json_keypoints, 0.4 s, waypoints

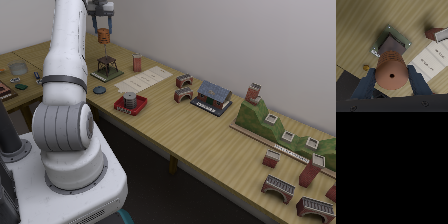R 382 599 1031, 0 0 -100, 88 -47 0, 54. Base. Camera 24 -453 1430, 46 63 -63, 84 -55 6
{"arm": {"points": [381.5, 599.1, 1150.7, 349.5, 616.2, 1030.6, 414.3, 581.5, 1030.8]}, "base": [0.0, 0.0, 0.000]}

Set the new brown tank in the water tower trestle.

{"arm": {"points": [381.3, 599.4, 1113.9, 352.9, 614.6, 993.8, 410.5, 583.7, 994.0]}}
